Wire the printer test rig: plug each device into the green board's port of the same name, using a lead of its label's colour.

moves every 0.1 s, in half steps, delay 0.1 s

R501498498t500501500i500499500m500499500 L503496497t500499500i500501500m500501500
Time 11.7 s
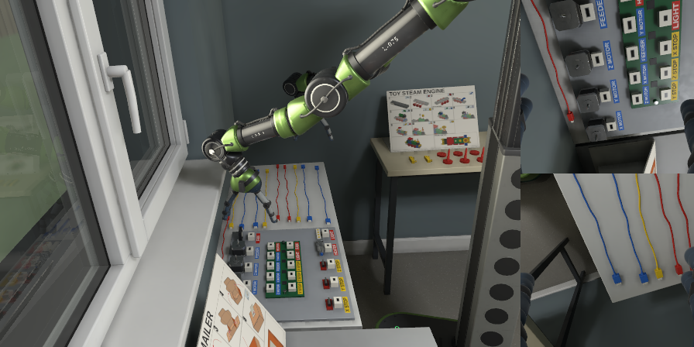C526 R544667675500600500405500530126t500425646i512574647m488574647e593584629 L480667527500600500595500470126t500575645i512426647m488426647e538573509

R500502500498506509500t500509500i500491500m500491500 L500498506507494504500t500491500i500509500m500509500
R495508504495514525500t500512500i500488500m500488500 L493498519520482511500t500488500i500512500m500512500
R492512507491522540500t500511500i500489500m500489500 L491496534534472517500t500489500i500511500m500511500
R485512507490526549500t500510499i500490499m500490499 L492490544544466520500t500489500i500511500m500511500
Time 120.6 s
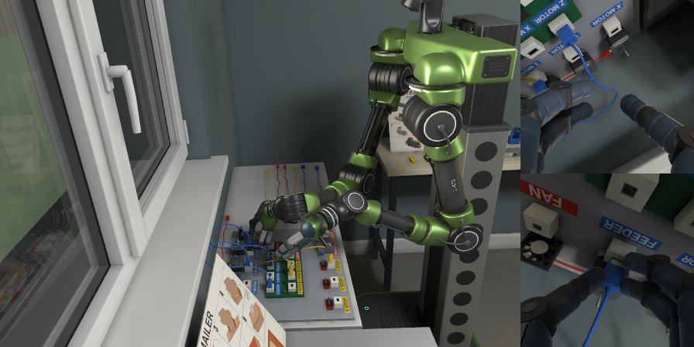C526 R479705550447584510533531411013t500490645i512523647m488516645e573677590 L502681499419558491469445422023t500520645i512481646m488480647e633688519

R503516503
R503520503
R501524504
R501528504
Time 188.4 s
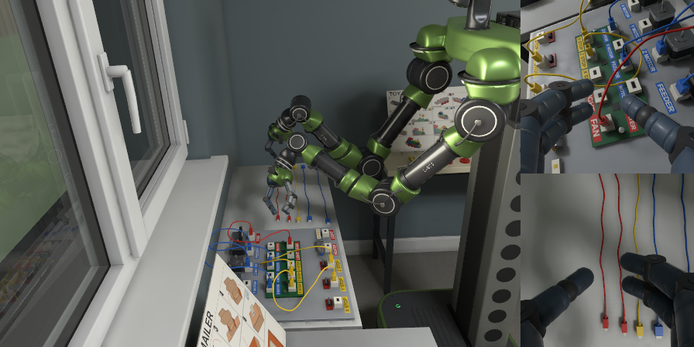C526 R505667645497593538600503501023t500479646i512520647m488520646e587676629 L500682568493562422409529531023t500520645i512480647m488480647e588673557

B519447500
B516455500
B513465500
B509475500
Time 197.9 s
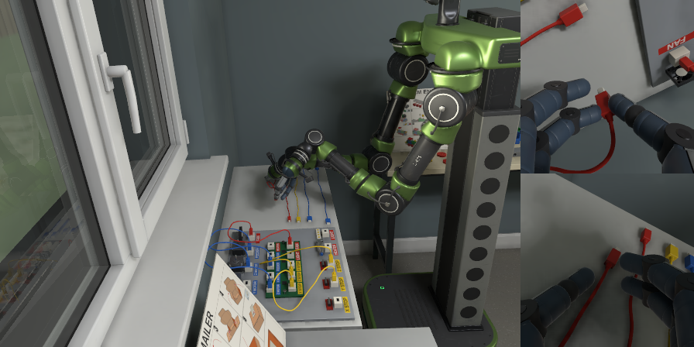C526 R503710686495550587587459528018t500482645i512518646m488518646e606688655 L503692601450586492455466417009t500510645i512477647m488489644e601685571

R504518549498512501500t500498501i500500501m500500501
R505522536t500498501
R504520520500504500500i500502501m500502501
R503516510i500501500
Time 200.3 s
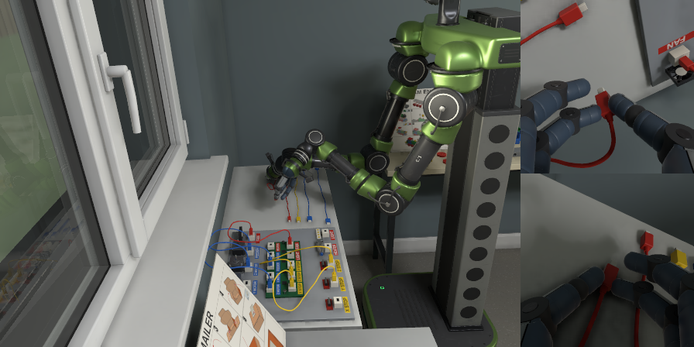C526 R504715695501550587588459523009t500491645i512523647m488511644e605688657 L503692601450586492456466417009t500510645i512477647m488489644e601686571

Rt500518491m500477488
hold
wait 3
R502482493495504506500 L494494493
R500462485491510511500 L486488488
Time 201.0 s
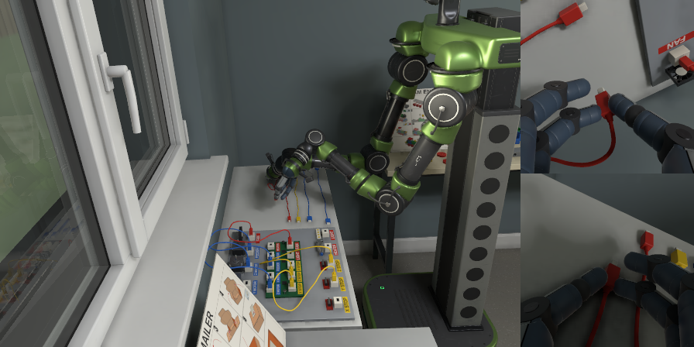C526 R504715695501550586588459523009t500491644i512523647m488512644e605688657 L503692601450586492456466417009t500510645i512477647m488489644e601686571

R495448470482520522500 L477480480502502499500
R491446457476528530500 L474476475
R490454445470534538500 L467470468
R487458437465536542500 L461468461501502502500
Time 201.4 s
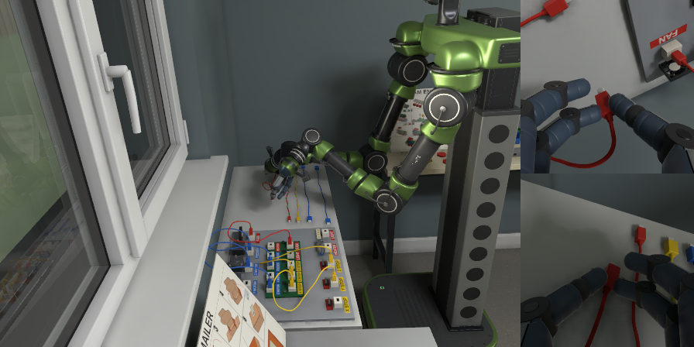C526 R503707689504561579596475514009t500491644i512523647m488512644e601687656 L499689597450586493455467417009t500510645i512477647m488489644e598685571

R486464433461538545500 L456468457
R483466430461538545500 L454470451501502504500
R481468429461540545500 L453472447
R480466427461540545500 L453474447
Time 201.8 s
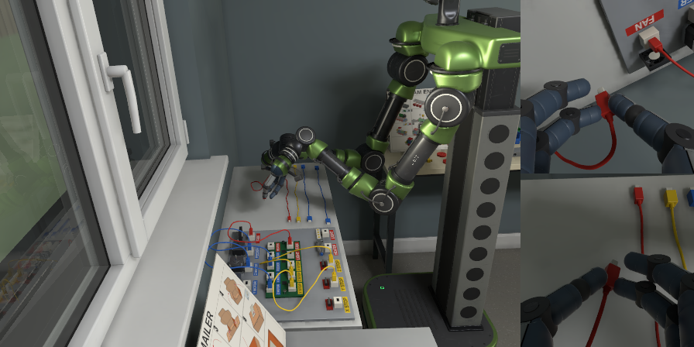C526 R499702676501579561600505492009t500491644i512523647m488512644e598686653 L490684589449586494454467417009t500510645i512477647m488489644e593683569

R480464425461540545500 L452476445503502503500
R480460425461538545500 L452480445
R480456427461540545500 L452482443
R483454428461540545500 L452486443
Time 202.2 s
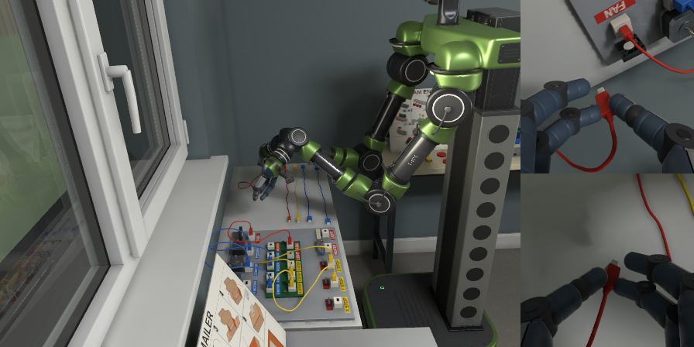C526 R496696665493589545593523471009t500491644i512523647m488512644e595684651 L483681581448585495454468417009t500510645i512477647m488489644e589682567

R483452430463540544500 L452488445503502503500
R486454431463540544500 L452490445
R488456433463542544500 L457492448
R489458436463542544500 L461494453
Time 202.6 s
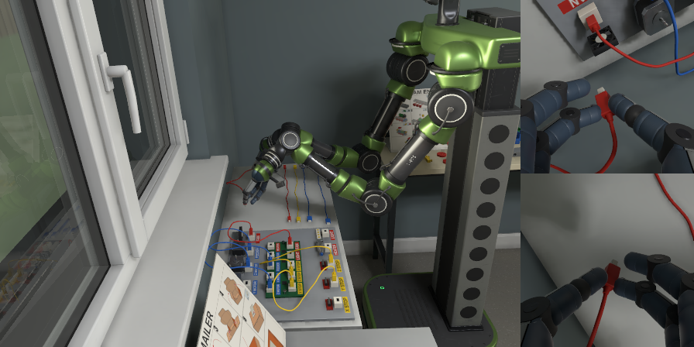C526 R493689653478593529576535445009t500491644i512523647m488512644e593683647 L475679572447585497454468417009t500510645i512477647m488489644e584680564

R490462438463540543500 L465496460
R489466441465538542500 L469498466502502499500
R489470449467532537500 L474500470
R492476459474528531500 L480498477
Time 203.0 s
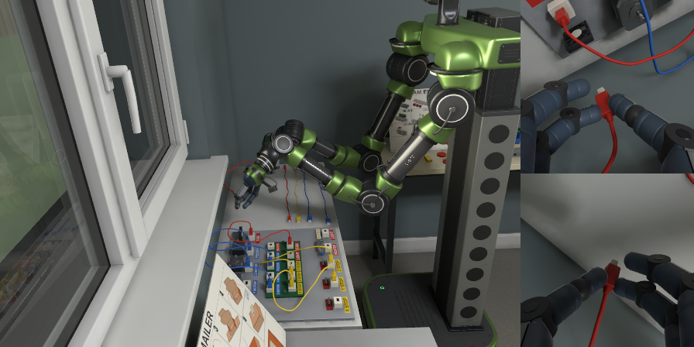C526 R490684643461590517552537423009t500491644i512523647m488512644e593682644 L469679566448585498453469417009t500510645i512477647m488489644e580678562

R494484475483518520500 L489498484
hold
hold
R502498499499500502500
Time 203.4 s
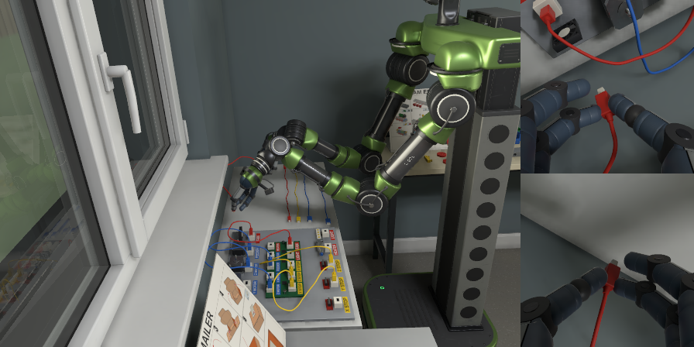C526 R489682639454588514543535417009t500491644i512523647m488512644e592682643 L468679564448585498453469417009t500510645i512477647m488489644e579678561

hold
hold
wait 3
L503498503
hold
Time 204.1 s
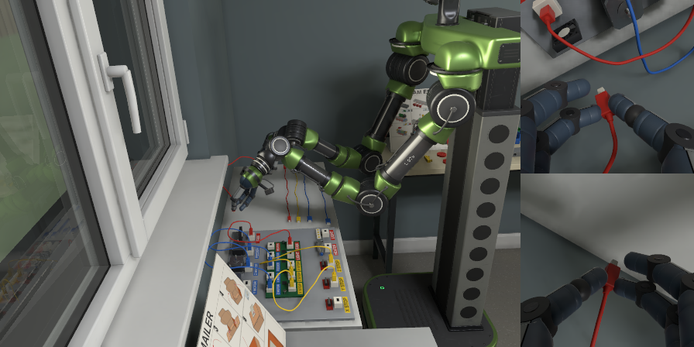C526 R489682639454588513543535417009t500491644i512523647m488512644e593682644 L468679564448585498453469417009t500510645i512477647m488489644e579678561

hold
R502498501
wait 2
B496501500
B485503500
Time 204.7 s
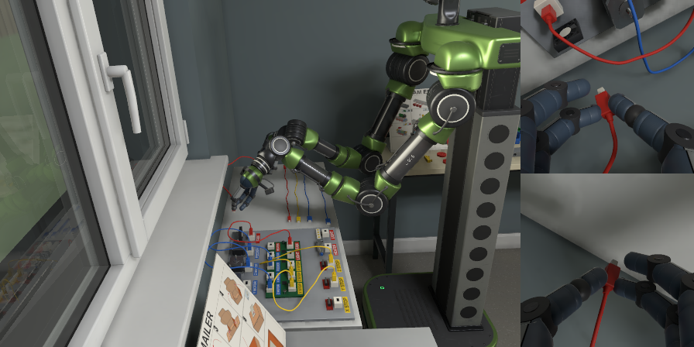C526 R490682639454588513543535417009t500491644i512523647m488512644e593682643 L468679564448585498453469417009t500510645i512477647m488489644e580678561

L504496499 B469505500
B455507500
B447509500
B445510500
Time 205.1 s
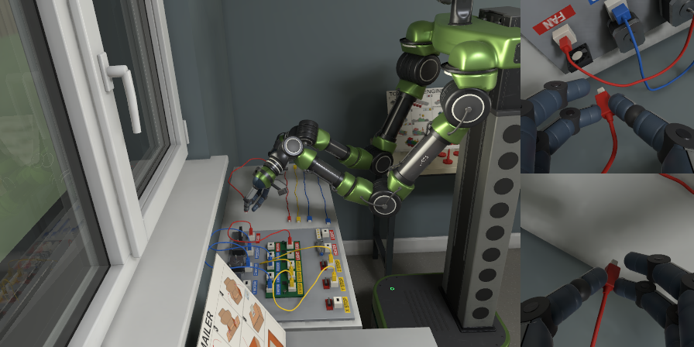C526 R510681635454588513543535417009t500491644i512523647m488512644e610682640 L488678560447585498453469417009t500510645i512477647m488489644e596678558

B450509500
B461507500
B477504500
hold
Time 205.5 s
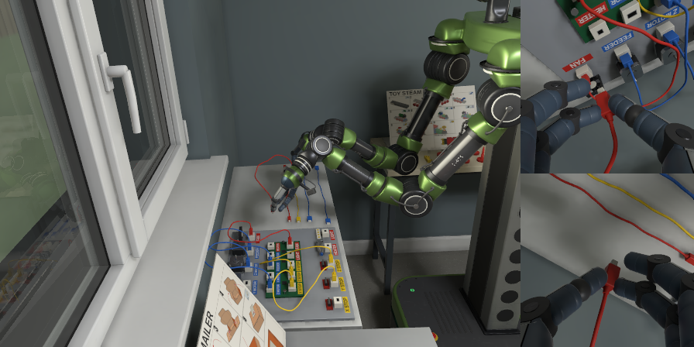C526 R524681632453587514543536417009t500491644i512523647m488512644e626682636 L502679557447585498453469417009t500510645i512477647m488489644e613677554

hold
hold
hold
hold
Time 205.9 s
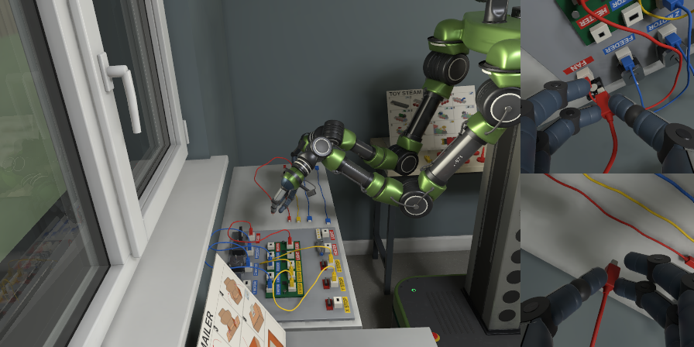C526 R522682632454588513543535417009t500491644i512523647m488512644e626682636 L500679557448585498453469417009t500510645i512477647m488489644e612678554

hold
hold
hold
hold
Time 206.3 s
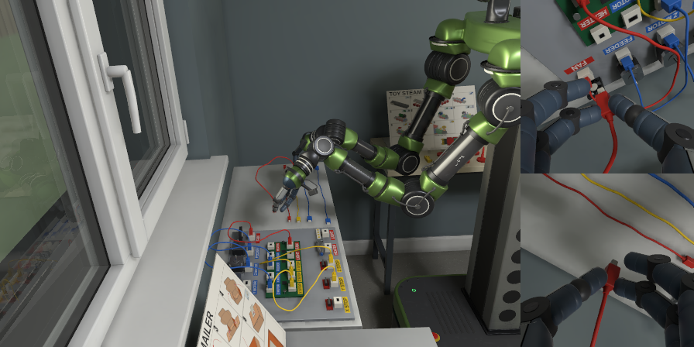C526 R523682632454588513543535417009t500491644i512523647m488512644e626682636 L501679557448585498453469417009t500510645i512477647m488489644e613678554

hold
hold
hold
hold
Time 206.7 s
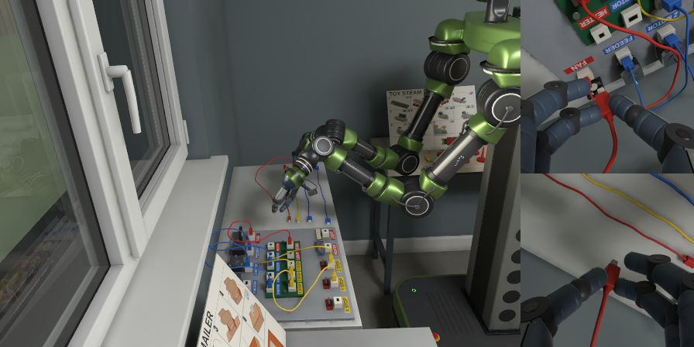C526 R523682632454588513543535417009t500491644i512523647m488512644e626682636 L501679557447585498453469417009t500510645i512477647m488489644e613678554

R500496494 L493524492
R498492486499502502500 L486550481499502498500
R498488478497504503500 L477578471
R496486474495504504500 L473592466
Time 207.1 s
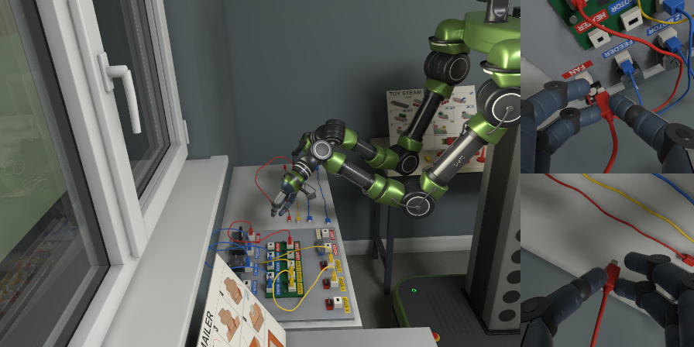C526 R523681631453587513542535416009t500491644i512523647m488512644e626682635 L499686555448586498452469418009t500510645i512477647m488489644e614678553

R496486472495504504500 L480590475
R496486474495504506500 L489582484
R497488476 L498564494
R498490480497502505500 L502550499
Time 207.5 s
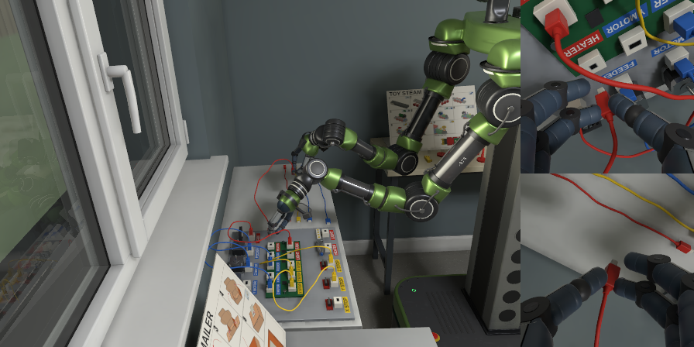C526 R522679626451587512539534414009t500491644i512523647m488512644e624681633 L496700551448586499452470418009t500510645i512477647m488489644e615680551

R498492486499502502500 L504530501
L502514501
hold
hold
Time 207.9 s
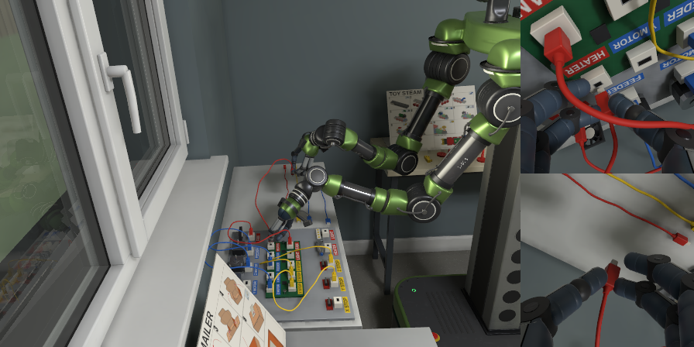C526 R521678624451586512538534414009t500491644i512523647m488512644e623680632 L496704551448586498452469418009t500510645i512477647m488489644e617680550

hold
L502500501502500499500
L502504501
L502506501
L502506501
L502508501
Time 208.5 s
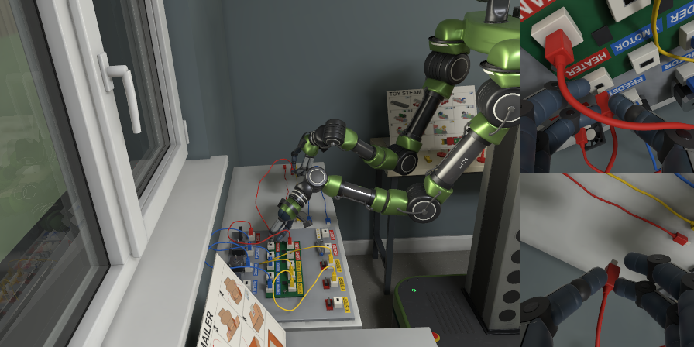C526 R521678624451586512538534414009t500491644i512523647m488512644e623680632 L496705552449586499452470418009t500510645i512477647m488489644e617680550

L502510501
L502514499
L502516499
L502520499
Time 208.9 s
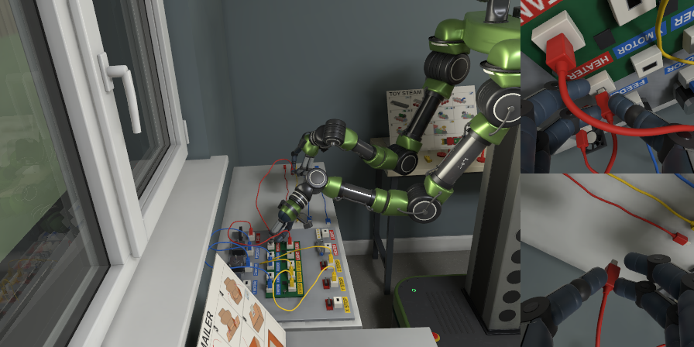C526 R521678624451586512538534414009t500491644i512523647m488512644e623680632 L496706552448586499452470418009t500510645i512477647m488489644e617681550

L502524499
L502528499
R500500500 L501530498
L503530497
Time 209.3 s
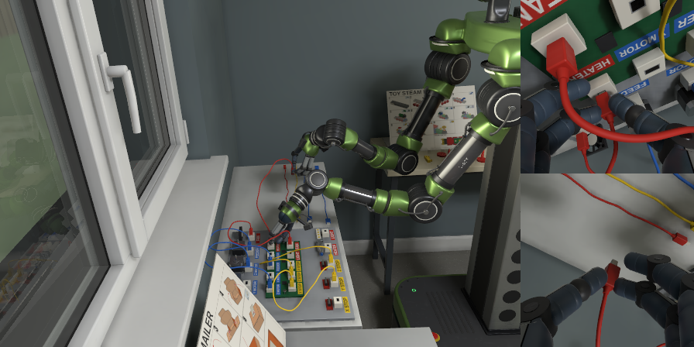C526 R521678624451586512538534414009t500491644i512523647m488512644e623680632 L496708552448585499452470418009t500510644i512478647m488490643e617681550

L503520497
L503514497
L501508498i500498501
L502506499
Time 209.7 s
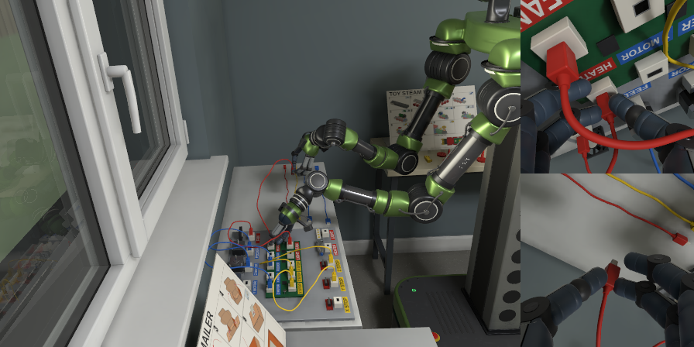C526 R521678624451586512538534414009t500491644i512523647m488512644e623680632 L496708552448585500452470418009t500510644i512478646m488490643e617681550

Li500497501
hold
hold
L502502499t500509501i500509499m500494504
L502496501t500510501i500510499m500492504
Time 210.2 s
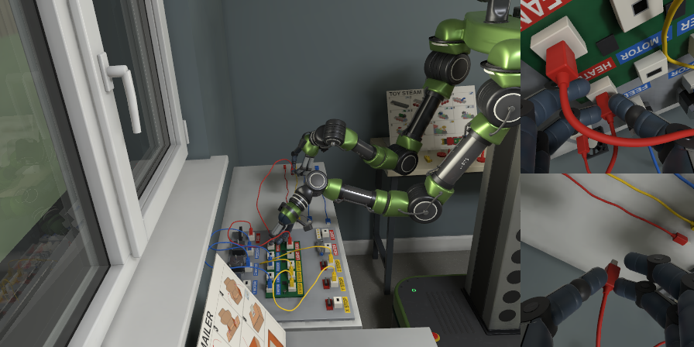C526 R521678624451586512538534414009t500491644i512523647m488512644e623680632 L496708552448585499452470418010t500511644i512478647m488489644e617681550

L508486500t500511501i500510499m500491504
L515468500t500505501i500503500m500495502
L525444499t500499500i500499500m500500501
L535422500m500502499
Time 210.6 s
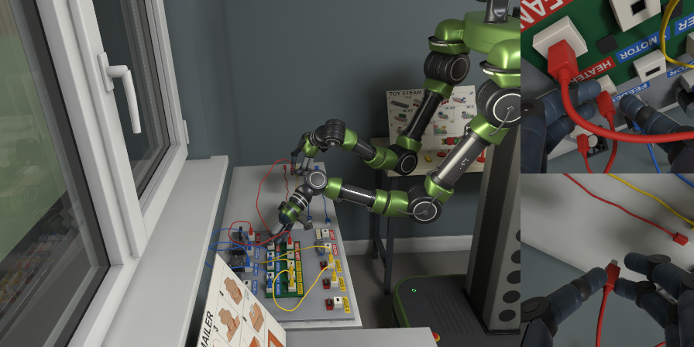C526 R521678624451586512538534414009t500491644i512523647m488512644e623680632 L497705552449586499452470418019t500520646i512486646m488482647e618681550

L548394498
L550372500501498496500
L515366502501494481500t500499500
R501502498501500502500 L468370505501490462500
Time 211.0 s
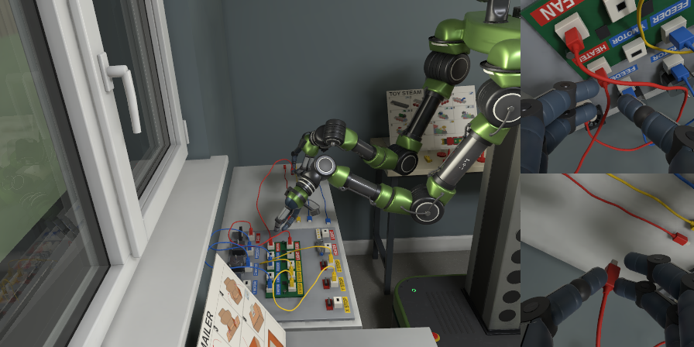C526 R521678624451586512538534414009t500491644i512523647m488512644e623680632 L505686551450587499452472417016t500517645i512484646m488484646e617680551

R494514479504500505500 L429376507503488449500
R486532454510502512500 L414380505507488441500
R481544416521502521500 L424378504507488441500
R485546381528502531500 L439380506507490446500
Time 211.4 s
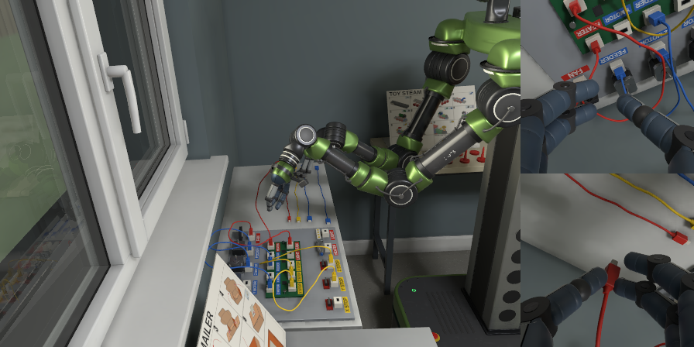C526 R519681620448584515536538415009t500491644i512523647m488512644e625680630 L494670552475597499451486414016t500517645i512484646m488484646e588655555

R498526354531502534500 L459402508501490454500
R515500341525502534500 L472430512497492463500
R533480338511500524500 L486460515494496473500
R545472338498498513500 L494478514493498483500
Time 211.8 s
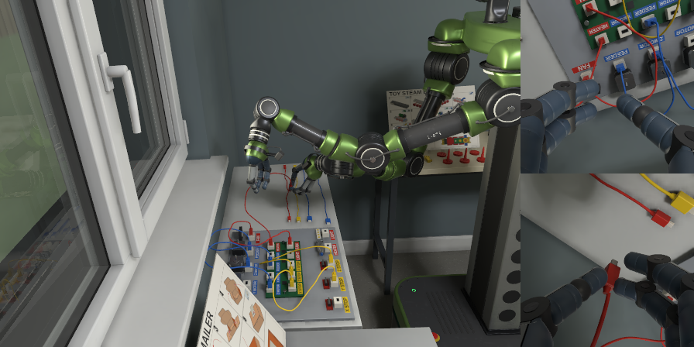C526 R519685597434570528526556422009t500492644i512523647m488512644e626677618 L487655554501600499454499411016t500517645i512484646m488484646e574627557

R557478343485494498500 L499490511495500491500
R567486346478490488500
R577500352473488479500
R583514358469486474500
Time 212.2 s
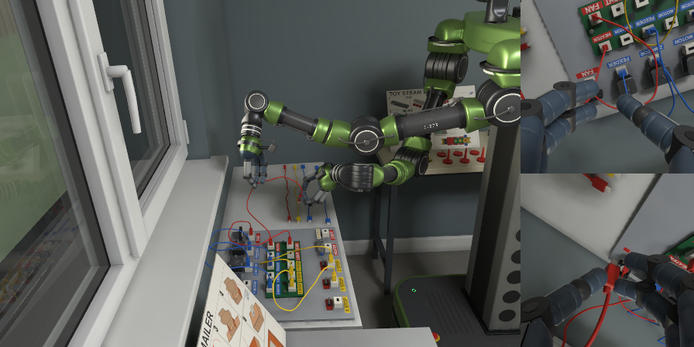C526 R529682568434573519530548418009t500492644i512523647m488512644e627671606 L486653555507600496454500411016t500517645i512484646m488484646e573622558

R579542374473486473500
R573568395475486474500
R553586428484490482500
R534588461490494488500
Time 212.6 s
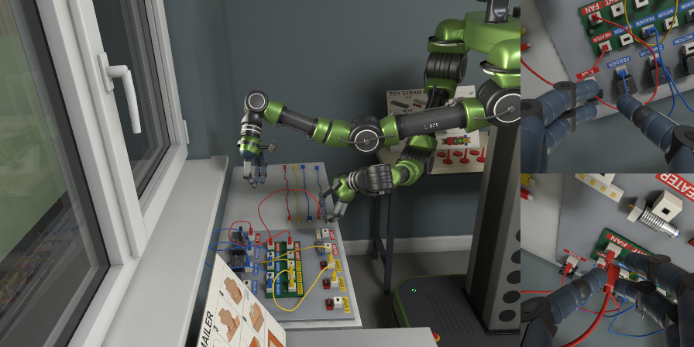C526 R541691549444583504542532415009t500492644i512523647m488512644e630668600 L486653555507600496454500411016t500517645i512484646m488484646e573622558

R516576485
R508562498
R504538501
hold
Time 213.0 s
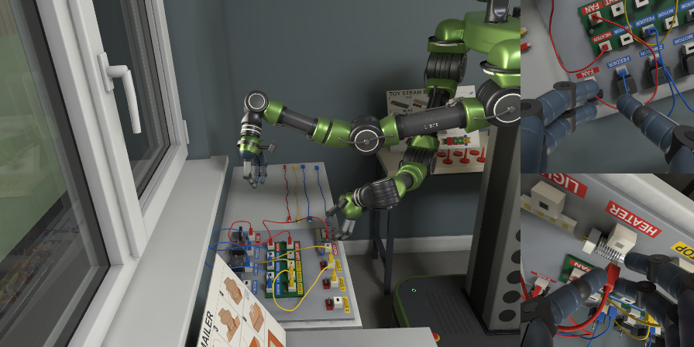C526 R543702547446584502543530415009t500492644i512523647m488512644e631669601 L486653555507600496454500411016t500517645i512484646m488484646e573622558

R502504501
hold
hold
hold
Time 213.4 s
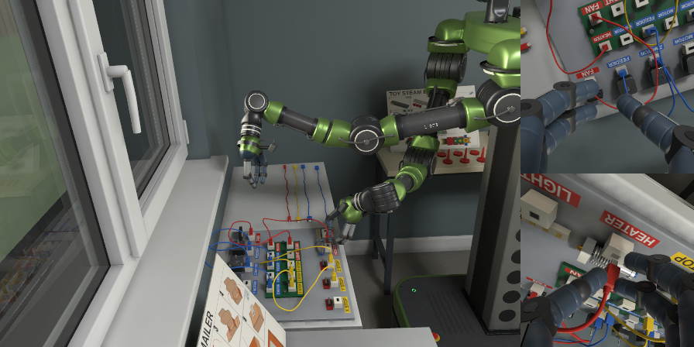C526 R543704547446584502544529415009t500492644i512523647m488512644e631669601 L486653555507600496454500411016t500517645i512484646m488484646e573622558

hold
hold
R501496504 L505496503
hold
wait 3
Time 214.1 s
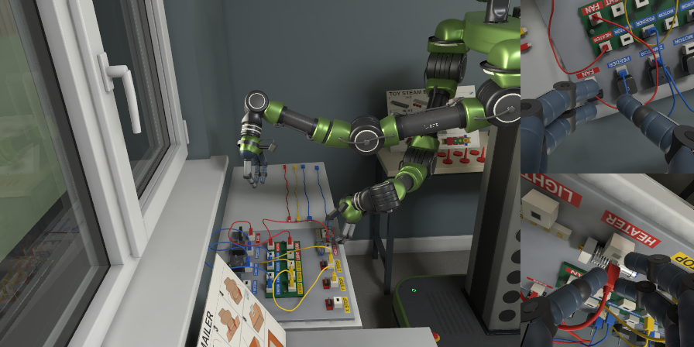C526 R543703547446584502544529415009t500492644i512523647m488512644e631670601 L487653555507600496454500411016t500517645i512484646m488484646e573622558

R502500501498500499500
R502504501
R502506501
R502508501
R502508501
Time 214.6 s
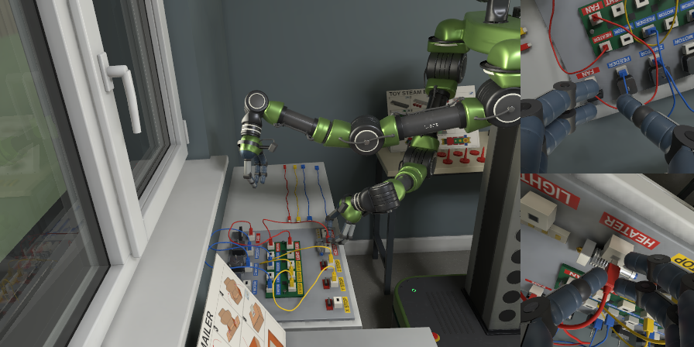C526 R543705547447585501544528415009t500492644i512523647m488512644e631670601 L487653555507600496454500411016t500517645i512484646m488484646e573622558

R502510501
R503512503
R503516503
R503520503
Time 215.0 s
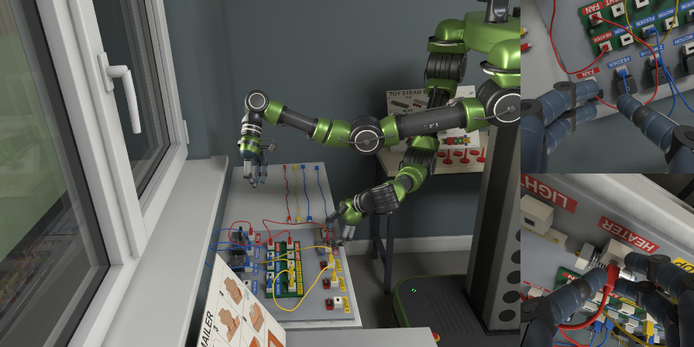C526 R543706547447585501544528415009t500492644i512523647m488512644e631670602 L487653555507600496454500411016t500517645i512484646m488484646e573622558

R503524503
R501528504
R501528504
R501526504
